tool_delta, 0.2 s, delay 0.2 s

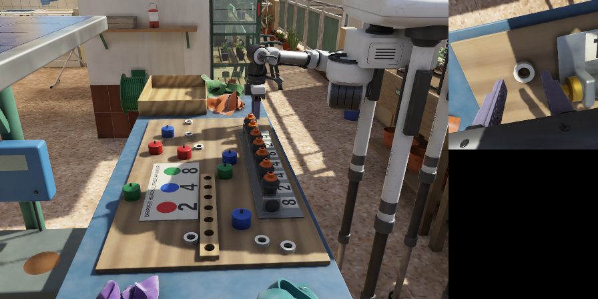R 120 485 1367, 0 100 0, 9 0 -100, 46. Base. Camera 548, 0 42 91, 100 0 0

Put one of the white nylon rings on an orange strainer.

R499501507500500499500 B500500500
